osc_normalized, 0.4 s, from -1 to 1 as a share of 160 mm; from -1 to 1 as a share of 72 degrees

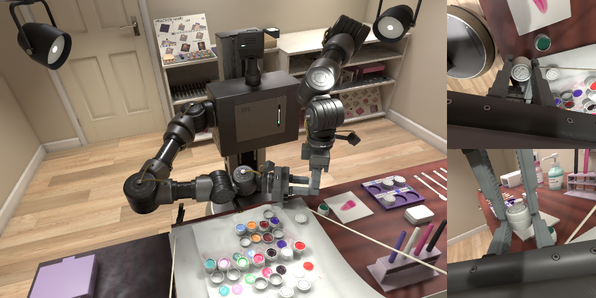R 517 13 61, 46 89 0, 89 -46 -2, 31. L 517 13 89, 0 1 -100, 86 -50 0, 30. Base. Camera 1029 -355 623, -81 17 -57, 26 96 -8

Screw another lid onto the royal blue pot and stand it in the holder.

[0.000, 0.000, 0.000, 0.000, 0.000, 0.000, 1.00, 0.000, 0.005, 0.001, -0.003, 0.006, -0.175, 0.98, 0.000, 0.000, 0.000]
